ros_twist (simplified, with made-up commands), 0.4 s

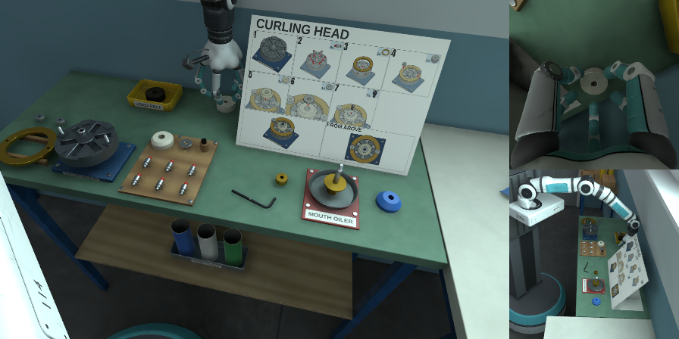R 642 381 55, 0 0 -100, 79 62 0, 59, tips 0 -38 147, 36 -12 147, 22 30 146, -22 30 147, -36 -12 147. Base. Camera 231 -208 542, 45 49 -75, 76 -65 3

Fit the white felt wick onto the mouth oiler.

twist: {linear: {x: 0.011, y: 0.001, z: -0.055}, angular: {x: 0.00, y: 0.00, z: 0.00}}
gripper: {position: 0.064}
thumb: {thumb_x: 0.000, thumb_y: -0.005, thumb_z: 0.000}
index: {index_x: 0.004, index_y: 0.000, index_z: 0.000}
middle: {middle_x: 0.003, middle_y: 0.003, middle_z: 0.000}
ring: {ring_x: -0.003, ring_y: 0.005, ring_z: 0.000}
little: {little_x: -0.005, little_y: 0.000, little_z: 0.000}
cmd_vel: {linear: {x: 0.000, y: 0.000}, angular: {z: 0.000}}
